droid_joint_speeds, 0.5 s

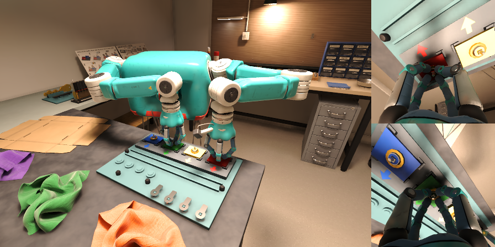R joints 97 1 -64 71 84 -98 11, 395 127 847, 0 0 -100, 23 97 0, 15, tips 0 -14 121, 16 0 122, 0 14 122, -14 0 122. L joints 72 72 -56 112 -88 93 -35, 446 299 847, 2 -1 -100, -1 -100 1, 15, tips 0 13 121, 15 0 122, 0 -15 121, -15 0 122. Torso joints 304. Base. Camera 954 319 1221, -86 -22 -46, -23 97 -3

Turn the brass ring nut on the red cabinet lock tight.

[-0.04, -0.03, 0.06, -0.01, -0.06, -0.05, 2.09, 1.00, 0.000, 0.000, 0.000, 0.000, 0.000, 0.000, 0.000, 0.000, 0.000, 0.000, 0.000, 0.000, -0.02, 0.00, 0.02, 0.00, 0.00, 0.01, -2.09, 1.00, 0.000, 0.000, 0.000, 0.000, 0.000, 0.000, 0.000, 0.000, 0.000, 0.000, 0.000, 0.000, 0.000, 0.000, 0.000, 0.000]
